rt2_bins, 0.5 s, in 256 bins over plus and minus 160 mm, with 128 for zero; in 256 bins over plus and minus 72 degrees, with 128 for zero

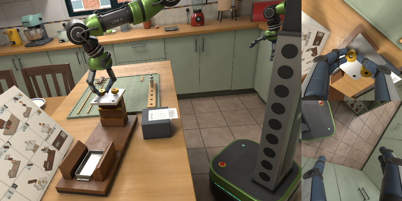R 151 -223 954, 42 -2 -91, 91 -4 42, 126, tips 0 -75 146, 12 74 147, -12 74 147. L 285 799 1048, 3 16 -99, -17 -97 -16, 19, tips 0 18 144, 12 -18 146, -12 -17 146. Base. Camera -449 1095 1386, 72 -51 -47, -63 -77 -11

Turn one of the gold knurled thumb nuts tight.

0 128 128 128 128 128 128 0 128 128 128 128 128 128 128 128 128 128 130 128 126 129 33 248 128 128 128 128 128 128 128 128 128 128 128 128
